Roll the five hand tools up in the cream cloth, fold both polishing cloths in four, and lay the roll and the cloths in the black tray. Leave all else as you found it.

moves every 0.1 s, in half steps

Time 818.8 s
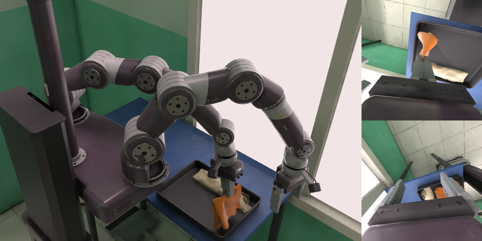C535 R586725457500600500420500439093e539616453 L543730468513598488428517567005e481633492

hold
hold
hold
hold
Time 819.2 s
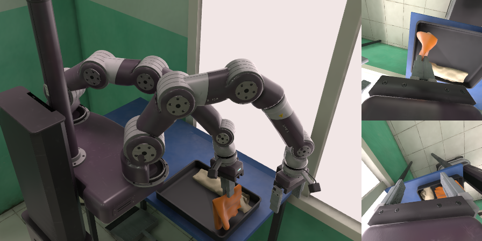C535 R586725457500600500420500439093e540616453 L543730468513598489428517567005e481633492

hold
hold
hold
hold
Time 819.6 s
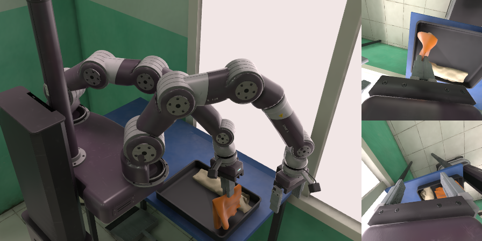C535 R586725457500600500420500439093e540616453 L543730468513598489428517567005e481633492

hold
hold
hold
hold
